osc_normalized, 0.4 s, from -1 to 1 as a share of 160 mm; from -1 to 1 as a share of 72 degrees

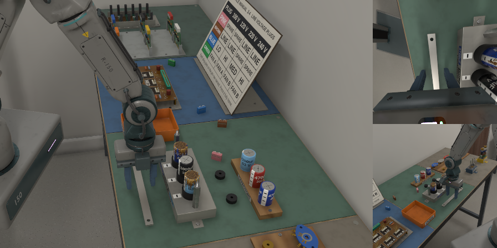R 442 22 877, 0 0 -100, 93 38 0, 46. Base. Camera 620 -697 1592, -8 80 -59, 99 14 4

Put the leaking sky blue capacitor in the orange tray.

[0.058, -0.009, 0.518, 0.000, 0.000, 0.000, 0.16, 0.000, 0.000, 0.000]
